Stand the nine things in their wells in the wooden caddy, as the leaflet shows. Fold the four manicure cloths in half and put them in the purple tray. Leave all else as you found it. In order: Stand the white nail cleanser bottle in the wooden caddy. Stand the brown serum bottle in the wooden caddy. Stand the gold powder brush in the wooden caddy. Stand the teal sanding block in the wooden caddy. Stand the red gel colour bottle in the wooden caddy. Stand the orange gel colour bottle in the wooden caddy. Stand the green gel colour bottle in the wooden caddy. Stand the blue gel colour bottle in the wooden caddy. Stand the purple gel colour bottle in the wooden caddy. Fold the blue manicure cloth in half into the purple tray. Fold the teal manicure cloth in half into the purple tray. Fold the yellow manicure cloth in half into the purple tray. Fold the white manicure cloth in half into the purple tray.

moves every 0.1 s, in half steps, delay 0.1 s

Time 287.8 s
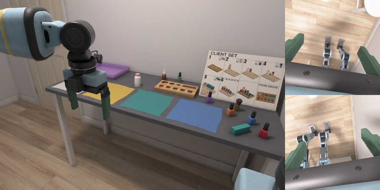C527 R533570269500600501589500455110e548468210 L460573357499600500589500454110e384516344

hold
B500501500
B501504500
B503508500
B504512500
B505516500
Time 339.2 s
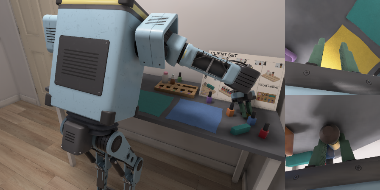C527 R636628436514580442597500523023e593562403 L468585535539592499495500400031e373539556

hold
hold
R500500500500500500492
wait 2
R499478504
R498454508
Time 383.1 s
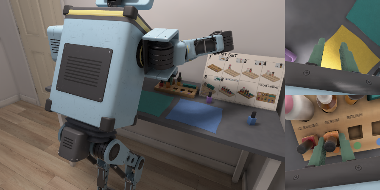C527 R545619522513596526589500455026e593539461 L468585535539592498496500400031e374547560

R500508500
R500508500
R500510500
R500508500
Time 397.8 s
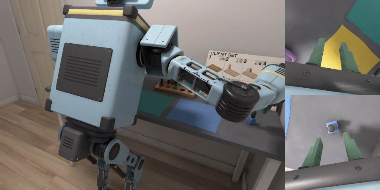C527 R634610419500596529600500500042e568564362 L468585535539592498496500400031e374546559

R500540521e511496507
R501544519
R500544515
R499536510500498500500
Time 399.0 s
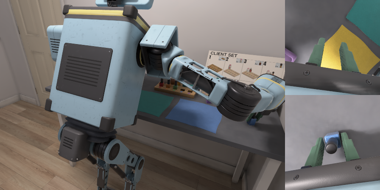C527 R634625424499596529600500502035e571565364 L468585535539592498496500400031e374546559

hold
R500500500500500500493
hold
hold
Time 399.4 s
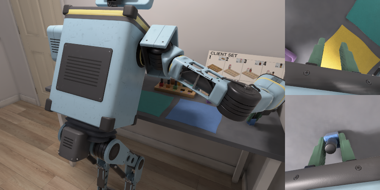C527 R634625424499596529600500502026e571565364 L468585535539592498496500400031e374546559

hold
R500500500500500500493
R500500500500500500504
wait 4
R499478504
R497454510
R494430513
R491416516
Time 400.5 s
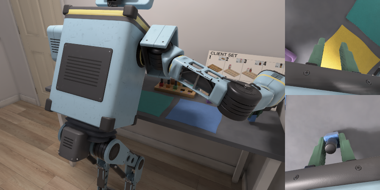C527 R633618426500596529600500502026e571565364 L468585535539592498496500400031e374546559

R484416529500502500500e508484502
R476426543500506500500e514482508
R463452558499508502500e514490510
R454476570499510502500e515494512
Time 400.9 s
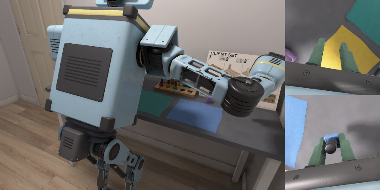C527 R629601433501596529600500499026e573562365 L468585535539592498496500400031e374546559

R450492577500512500500e517488513
R449496579502512501500
R447496579502512501500
R450496577502514501500
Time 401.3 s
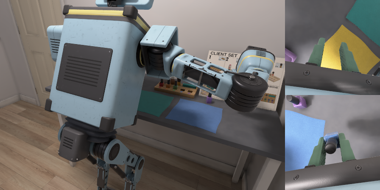C527 R618599450503596529599500490026e577560368 L468585535539592498496500400031e374546560

R450498577500514500500
R450496577500512500500
R448496577499512502500
R446498576501512502500
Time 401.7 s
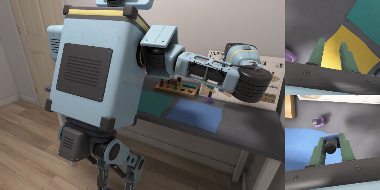C527 R607598468506596528598499480026e584556376 L468585535539592498496500400031e374546559

R446502574502512501500
R443506571500514500500
R440510568500514500500
R436514565500514500500
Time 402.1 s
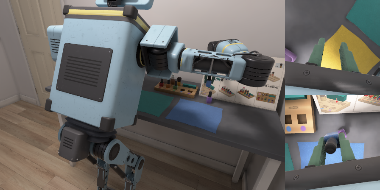C527 R595599484509596528595500470026e593549390 L468585535539592498496500400031e374546559

R436516565502514501500
R436516565502514501500e524468594
R437520564499514502500e520474601
R438528560499512502500e513482603
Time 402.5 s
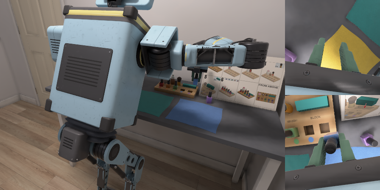C527 R580603499512596527592500460026e599541409 L468585535539592498496500400031e374547560

R444542553502508501500e505492595
R451558542502506501500e499498585 Le498504499
R465554528e496496565
R481538517e497494541
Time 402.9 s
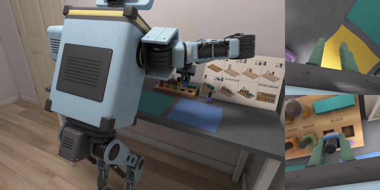C527 R568614510513595527589500455026e600538434 L468584535539592498496500400031e374547559

R492522506e499502520 Le498496499
hold
R501498498500500500500
hold
